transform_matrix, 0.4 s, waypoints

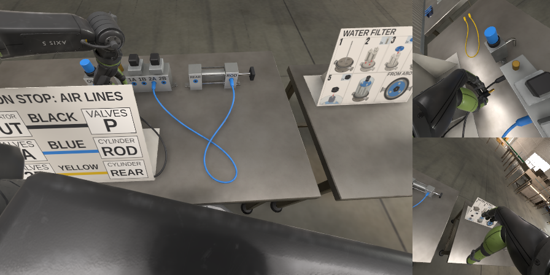R 364 -330 486, 0 0 -100, 100 0 0, 96, tips 15 -12 123, 21 106 124, 4 106 125, -13 107 122, -28 104 102. L 453 386 96, 14 -23 -96, 31 -91 26, 9, tips 15 -35 124, 24 -60 125, 6 -59 125, -10 -43 56, -22 -42 51. Base. Head 12 62. Camera 85 13 569, 46 10 -88, 21 -98 0
right matrix: 0.000 1.000 0.000 0.364 1.000 0.000 0.002 -0.330 0.002 0.000 -1.000 0.486; gripper: 0.096; thumb: 0.015 -0.012 0.123; index: 0.021 0.106 0.124; middle: 0.004 0.106 0.125; ring: -0.013 0.107 0.122; little: -0.028 0.104 0.102
left matrix: 0.938 0.314 0.145 0.453 0.341 -0.912 -0.228 0.386 0.060 0.264 -0.963 0.096; gripper: 0.009; thumb: 0.015 -0.035 0.124; index: 0.024 -0.060 0.125; middle: 0.006 -0.059 0.125; ring: -0.010 -0.043 0.056; little: -0.022 -0.042 0.051
base: 0.000 0.000 0.000
head: 0.209 1.082

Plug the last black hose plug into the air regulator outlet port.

right matrix: 0.000 1.000 -0.001 0.364 1.000 0.000 0.003 -0.329 0.003 -0.001 -1.000 0.486
left matrix: 0.943 0.295 0.156 0.442 0.329 -0.899 -0.288 0.493 0.055 0.322 -0.945 0.081; gripper: 0.000; thumb: 0.017 -0.056 0.116; index: 0.022 -0.049 0.121; middle: 0.006 -0.049 0.121; little: -0.021 -0.041 0.051
